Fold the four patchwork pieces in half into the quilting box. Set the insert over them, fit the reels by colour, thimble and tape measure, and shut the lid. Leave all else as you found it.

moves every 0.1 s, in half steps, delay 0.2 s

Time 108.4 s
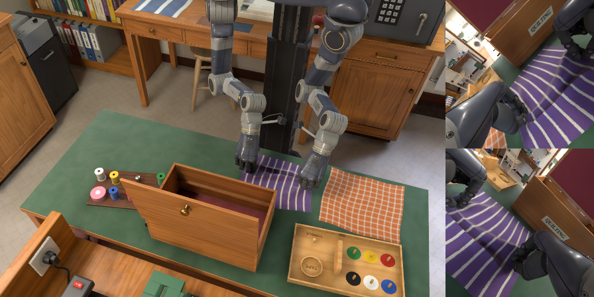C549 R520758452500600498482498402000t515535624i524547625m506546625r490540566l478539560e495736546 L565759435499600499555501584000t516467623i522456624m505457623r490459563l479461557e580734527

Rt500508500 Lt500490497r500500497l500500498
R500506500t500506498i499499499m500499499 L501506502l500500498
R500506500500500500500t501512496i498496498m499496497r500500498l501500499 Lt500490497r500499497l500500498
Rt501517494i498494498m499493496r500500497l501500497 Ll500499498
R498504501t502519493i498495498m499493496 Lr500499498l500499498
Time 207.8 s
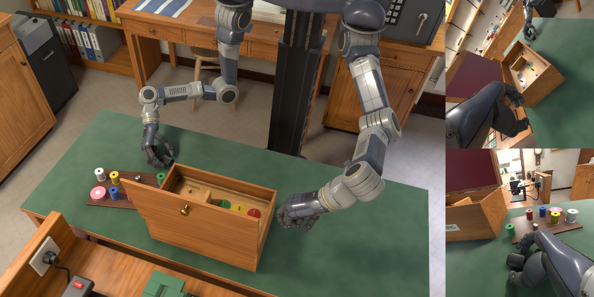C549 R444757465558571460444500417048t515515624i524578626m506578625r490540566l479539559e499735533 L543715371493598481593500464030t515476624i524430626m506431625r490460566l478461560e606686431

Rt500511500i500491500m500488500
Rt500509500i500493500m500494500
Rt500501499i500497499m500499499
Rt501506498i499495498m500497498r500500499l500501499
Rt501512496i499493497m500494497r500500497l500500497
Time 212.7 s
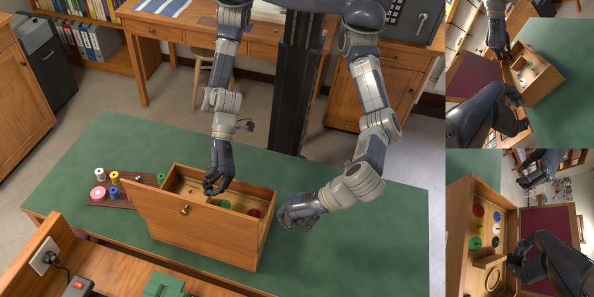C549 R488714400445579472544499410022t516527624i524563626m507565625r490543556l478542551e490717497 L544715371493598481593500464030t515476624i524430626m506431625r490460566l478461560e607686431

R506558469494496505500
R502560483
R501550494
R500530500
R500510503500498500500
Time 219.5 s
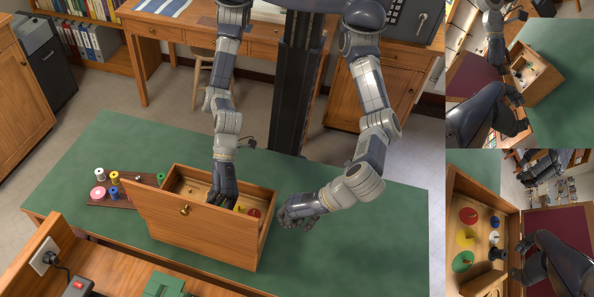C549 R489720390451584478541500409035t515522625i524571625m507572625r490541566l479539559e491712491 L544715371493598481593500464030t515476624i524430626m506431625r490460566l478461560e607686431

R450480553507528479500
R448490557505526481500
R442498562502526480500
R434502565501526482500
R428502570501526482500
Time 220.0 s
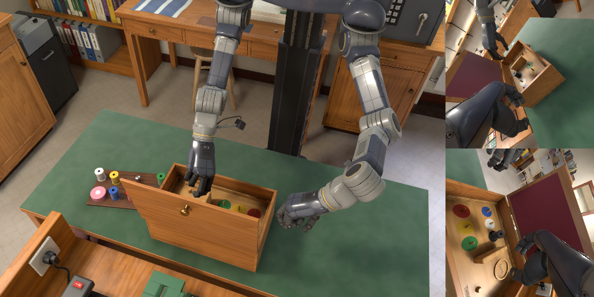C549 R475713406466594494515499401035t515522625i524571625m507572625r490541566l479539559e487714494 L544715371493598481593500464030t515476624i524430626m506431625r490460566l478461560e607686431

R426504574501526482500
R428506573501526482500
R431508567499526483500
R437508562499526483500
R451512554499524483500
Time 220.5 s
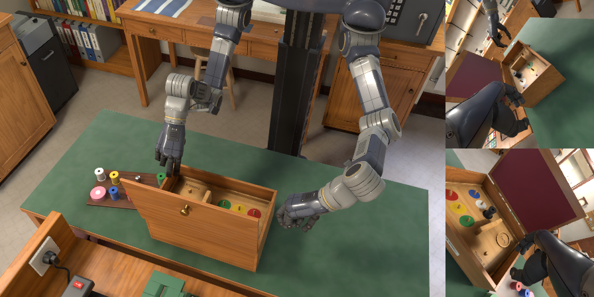C549 R458714423481598499492498400035t515522625i524571625m507572625r490541566l479539559e483718501 L544715371493598481593500464030t515476624i524430626m506431625r490460566l478461560e607686431

R465516543500522484500
R473536534501516489500
R480556529499512493500
R486578524499508496500
R491590520498508497500
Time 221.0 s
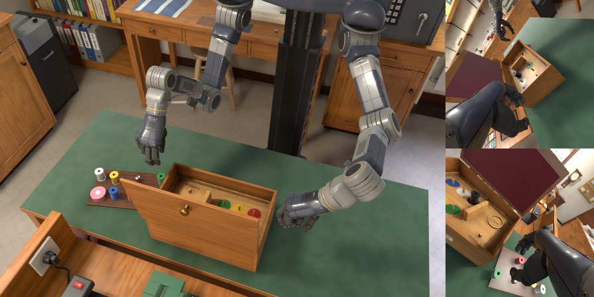C549 R446719436496600501472500404035t515522625i524571625m507572625r490541566l479539559e482722507 L544715371493598481593500464030t515476624i524430626m506431625r490460566l478461560e607686431

R494580515498506497500
R497560510499504498500
R501532504
R502510503500502500500
hold
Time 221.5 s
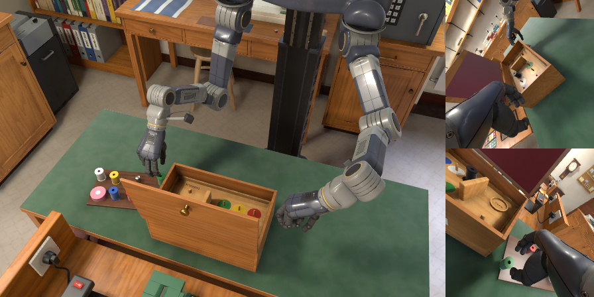C549 R443740440500600500466500406035t515522625i524571625m507572625r490541566l479539559e489730518 L544715371493598481593500464030t515476624i524430626m506431625r490460566l478461560e607686431

hold
R500504500t500496500i500504500m500504500
R500510500
R501516502
R501520502
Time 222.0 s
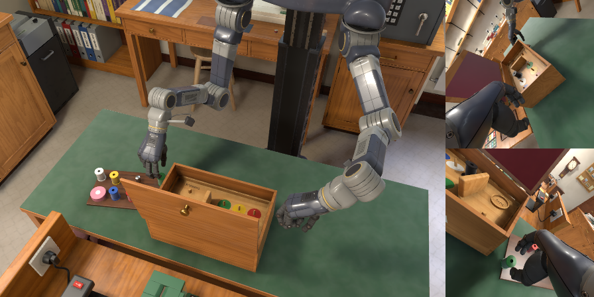C549 R444742440500600500465500406036t515521625i524572625m507573625r490541566l479539559e489730519 L544715371493598481593500464030t515476624i524430626m506431625r490460566l478461560e607686431

R501524502500498500500
R501524502
R501524502
R501522502
R501518502
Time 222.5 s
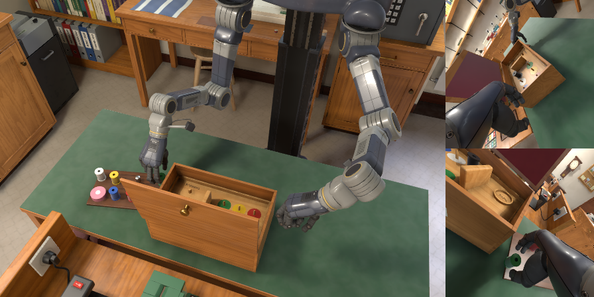C549 R444748440500600500465500406043t515518625i524575625m507576625r490541566l479539559e491731522 L544715371493598481593500464030t515476624i524430626m506431625r490460566l478461560e607686431

R501514502
hold
hold
hold
Rt500510500i500492500m500491500
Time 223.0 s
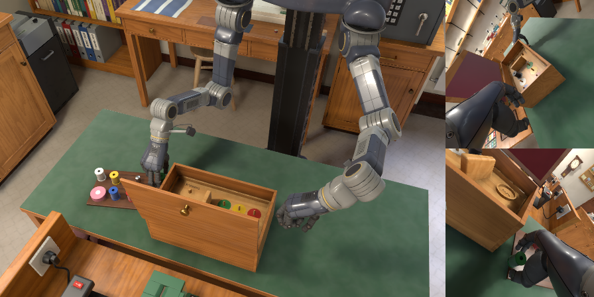C549 R444752440500600500466500406043t515518625i524575625m507576625r490541566l479539559e492732523 L544715371493598481593500464030t515476624i524430626m506431625r490460566l478461560e607686431

Rt500514500i500488500m500488500
Rt500513500i499488500m500487500
Rt500502499i499499500m500498499
Rt501506498i499500499m499497498r500500499l500500499
Rt501513496i499497498m499496497r500500497l500500497
Rt501514496i499495498m499494497
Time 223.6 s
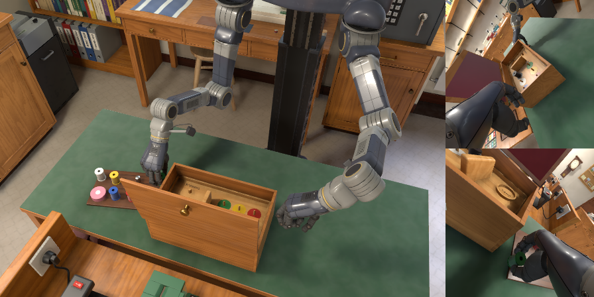C549 R444752440500600500465500406025t515527625i524566625m507567626r490541566l479539559e492732523 L544715371493598481593500464030t515476624i524430626m506431625r490460566l478461560e607686431

Ri500494499m500493498r500500497
Rt500510497i500495499m500494498r500500497l501501498
Rt500507499i500496500m500495499l501501498
Rt500507498r500500497l501501498
Rl500500498
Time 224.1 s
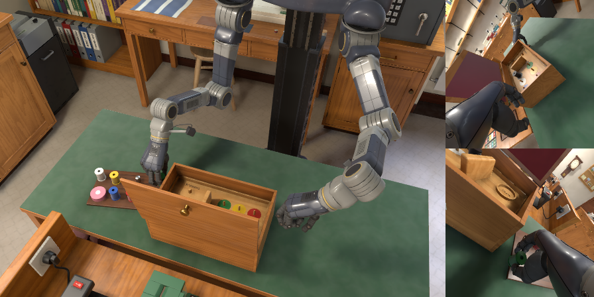C549 R444752440500600500465500406022t515530624i524566625m506567625r490540561l479540555e492732523 L544715371493598481593500464030t515476624i524430626m506431625r490460566l478461560e607686431

Rt501509498i499496499m500494498r500501497l500500498
hold
hold
Rr500501498l500501499
hold
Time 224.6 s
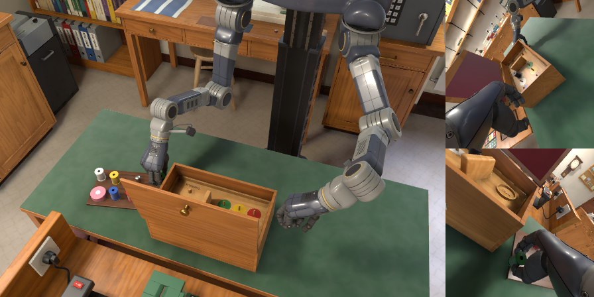C549 R444752440500600500465500406022t515529624i524565625m506567625r490541558l479540553e492732523 L544715371493598481593500464030t515476624i524430626m506431625r490460566l478461560e607686431

hold
R500482503
R500462503t500510498r499501499l500501499
R500440503
R501426502
R502414499500496500500
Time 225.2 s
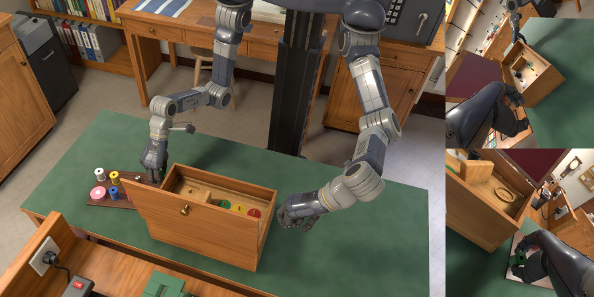C549 R444749440500600500465500406022t515529624i523565625m506567625r490542556l478541551e491731521 L544715371493598481593500464030t515476624i524430626m506431625r490460566l478461560e607686431

R503408495500490500500
R507406489500488500500
R509412485500490500500
R515432483500490500500
R519456482500488500500
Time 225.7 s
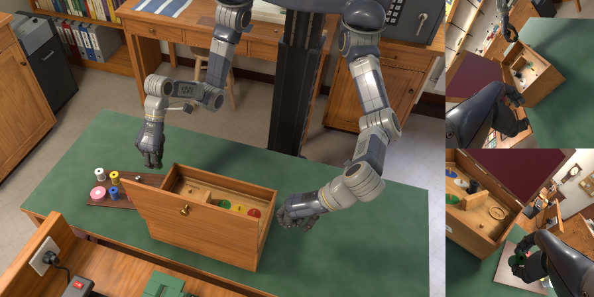C549 R444726439500600500471500404022t514529624i523565625m506567625r490543556l478542551e484725511 L544715371493598481593500464030t515476624i524430626m506431625r490460566l478461560e607686431

R529476479500488500500
R541486475499490498500
R558492470499490498500
R568492464500488500500
R577494459500488500500
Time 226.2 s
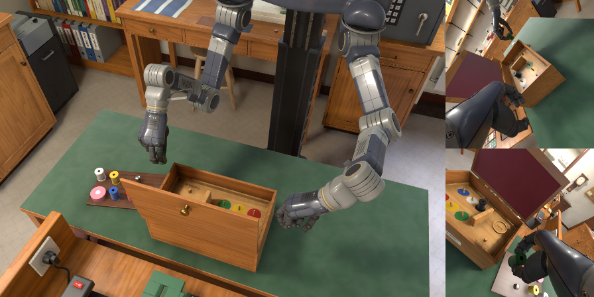C549 R451715433500600500480500402022t514529624i523565625m506567625r490543556l478542551e481719504 L543715371493598481593500464030t515476624i524430626m506431625r490460566l478461560e607686431

R583494457500490500500
R586496457500490500500
R586496457500490500500
R579496458499490498500
R575500459499490498500
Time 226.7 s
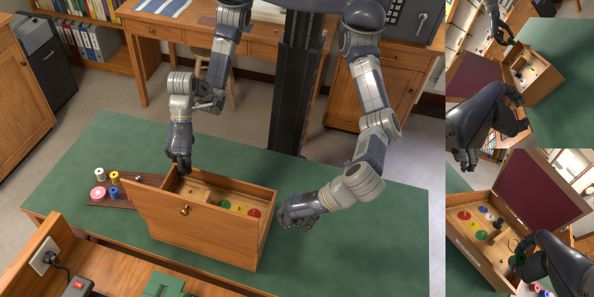C549 R475713420500600500492500400022t514529624i523565625m506567625r490543556l478542551e488717497 L544715371493598481593500464030t515476624i524430626m506431625r490460566l478461560e607686431

R570512457498490501500
R565524456498492501500
R548540467499494498500
R531552481t501512497i500495499m500493498
R515554493t501513496
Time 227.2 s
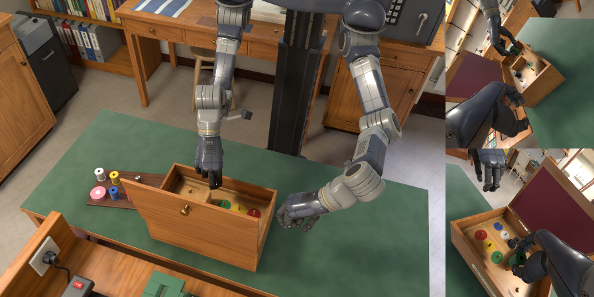C549 R493716409500600500500500400022t514529624i523565625m506567625r490543556l478542551e493715493 L544715371493598481593500464030t515476624i524430626m506431625r490460566l478461560e607686431

R504544499t501509498i500496499m500494499
R500524503
R500506503m500494498
hold
hold
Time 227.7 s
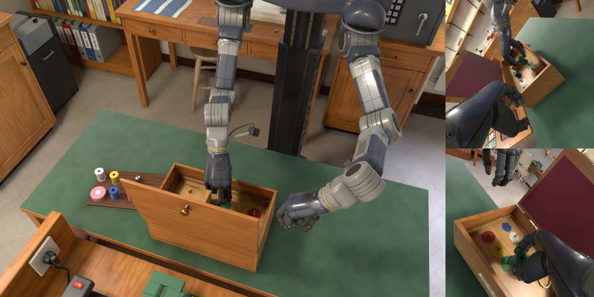C549 R497728406500600500501500400022t514529624i524565625m506567626r490543556l478542551e496718497 L544715371493598481593500464030t515476624i524430626m506431625r490460566l478461560e607686431

R500500503
R500504503
R500506503
R498504504
R498504504
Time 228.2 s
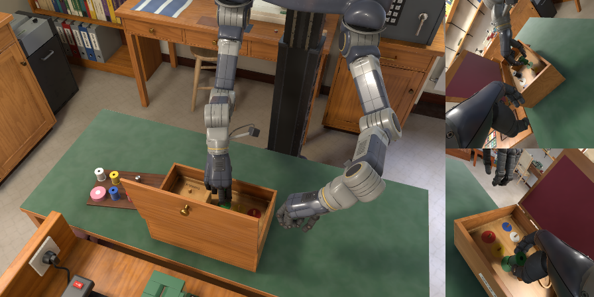C549 R497728406500600500501500400022t514529625i524565625m507566626r490543556l478542551e496719497 L544715371493598481593500464030t515476624i524430626m506431625r490460566l478461560e607686431

R500506503
R500508503
R500508503
R500508503
R500508503
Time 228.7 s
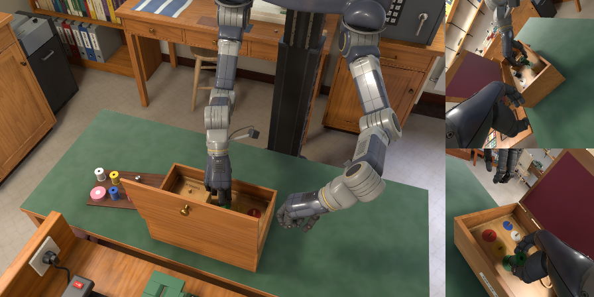C549 R497730406500600500501500400022t514529625i524565625m507566626r490543556l478542551e496720498 L544715371493598481593500464030t515476624i524430626m506431625r490460566l478461560e607686431

R500506503
R500506503
R500506503
R500508503
R500508503
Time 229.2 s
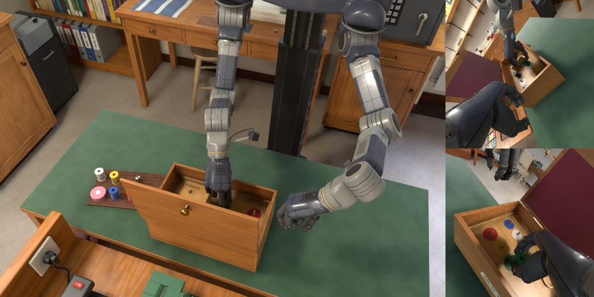C549 R497733406500600500501500400022t514529625i524565625m507566626r490543556l478542551e496720499 L544715371493598481593500464030t515476624i524430626m506431625r490460566l478461560e607686431

R500508503
R500506503
R500506503
R500506503
hold
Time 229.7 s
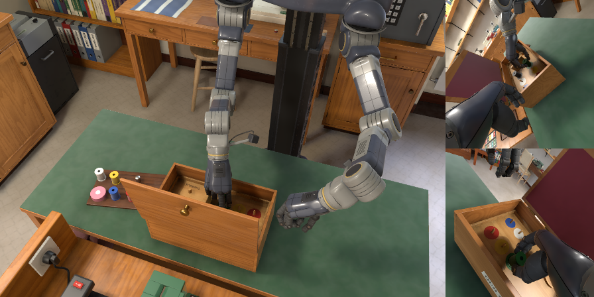C549 R497735406500600500501500400022t514529625i524565625m507566626r490543556l478542551e497721500 L544715371493598481593500464030t515476624i524430626m506431625r490460566l478461560e607686431

Rt502511497i499496499m500494498
Rt502513497m499493498
Rt502514496i499495498m499493497
Rt501507498i499497499m500496499
Rt500499500i501500500m501500500
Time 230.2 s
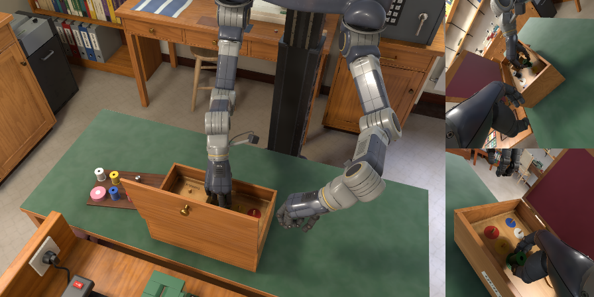C549 R497736406500600499501499400022t514529624i524565625m506566625r490543556l478542551e497721500 L544715371493598481593500464030t515476624i524430626m506431625r490460566l478461560e607686431

Rt500498500i500502500m501502500
Rt500497500i500503500m500503500
Rt500497500i500504500m500504500
Rt500494500i500506500m500505500r500499502l500499501
Rm500503500r501497503l501497503
Rt501497500r500498506l500499504
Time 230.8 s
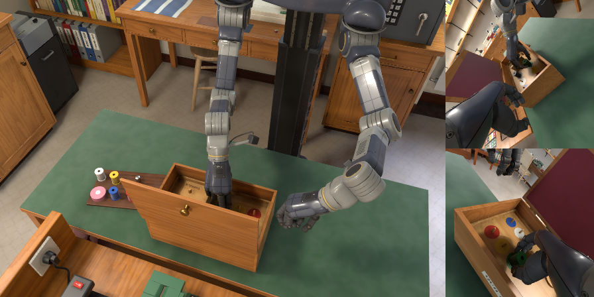C549 R497736406500600500501500400028t514525624i524568625m507569625r490543556l478542551e497721500 L544715371493598481593500464030t515476624i524430626m506431625r490460566l478461560e607686431

Rr500499504l501499503
Rr500500503l501499506
Rr500500502
Rr500500502
Rr500500502
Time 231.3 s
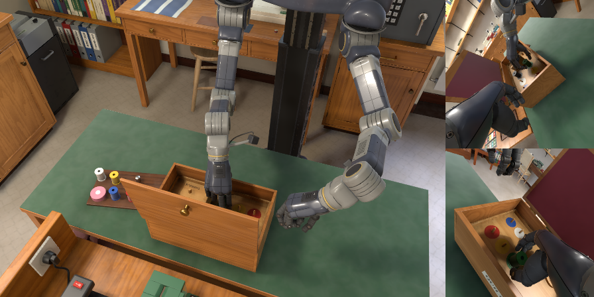C549 R497736406500600500501500400036t515521624i524572625m507572626r490540562l479539557e497721500 L544715371493598481593500464030t515476624i524430626m506431625r490460566l478461560e607686431

Rr500500502
Rr500500502
R500488503r500500502
R500470503
R498450501
R495438504498502501500
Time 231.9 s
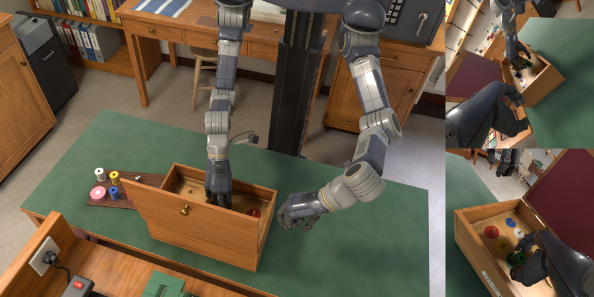C549 R497733406500600500501500400037t515521624i524572625m507572626r490540566l479539559e496721499 L544715371493598481593500464030t515476624i524430626m506431625r490460566l478461560e607686431

R477440513498504501500
R450448527500506500500
R430462535502508499500
R425476537500510500500
R423490535500510500500
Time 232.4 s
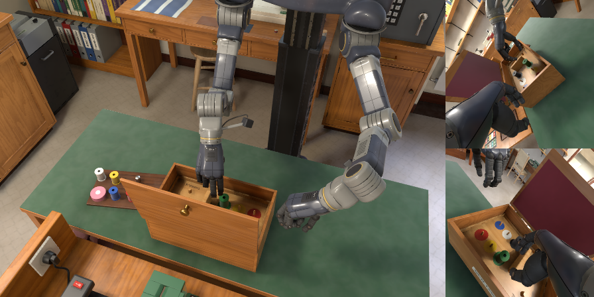C549 R488719410500600499496499400037t515521624i524572625m507572626r490540566l479539559e492717496 L544715371493598481593500464030t515476624i524430626m506431625r490460566l478461560e607686431

R424498532501510502500
R424498530501512502500
R423500528500514500500
R421500526500512500500
R420500528500512500500
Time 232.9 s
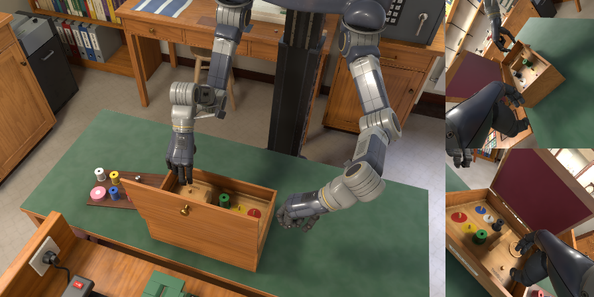C549 R469718417500600499487499401037t515521624i524572625m507572626r490540566l479539559e487718499 L544715371493598481593500464030t515476624i524430626m506431625r490460566l478461560e607686431

R420500528500512500500
R423502528500512500500
R424502530500512500500
R424502530500510500500
R422504534501510502500
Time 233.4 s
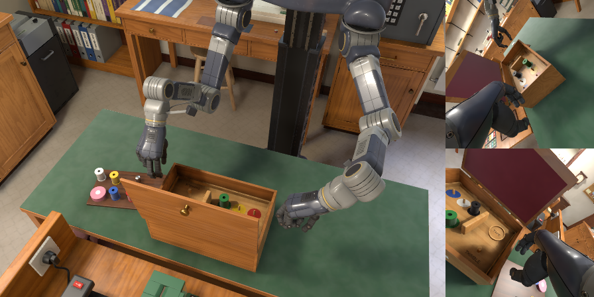C549 R445719425500600500475500403037t515521624i524572625m507572626r490540566l479539559e480717502 L544715371493598481593500464030t515476624i524430626m506431625r490460566l478461560e607686431

R421508535501510502500
R421510535500508500500
R419512536498508501500
R419516536498508501500
R422520536500508500500
